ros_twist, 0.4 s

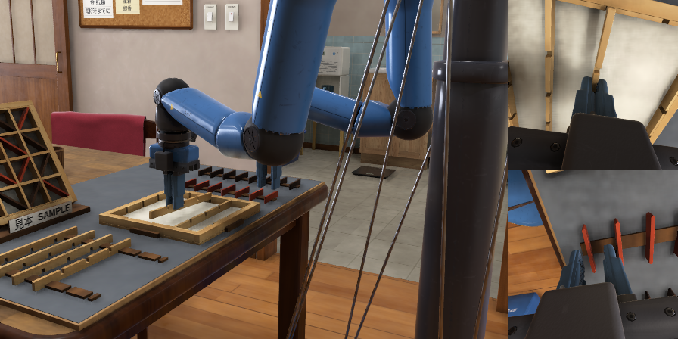R 350 -190 774, 0 0 -100, 100 0 0, 26. L 448 56 772, 0 0 -100, 100 1 0, 5. Base. Camera -249 1004 1120, 46 -86 -23, -88 -47 1

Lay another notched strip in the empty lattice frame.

right_twist: {linear: {x: 0.000, y: 0.000, z: 0.000}, angular: {x: 0.00, y: 0.00, z: 0.00}}
right_gripper: {position: 0.026}
left_twist: {linear: {x: -0.002, y: 0.001, z: -0.017}, angular: {x: -0.12, y: 0.00, z: 0.00}}
left_gripper: {position: 0.000}
cmd_vel: {linear: {x: 0.000, y: 0.000}, angular: {z: 0.000}}
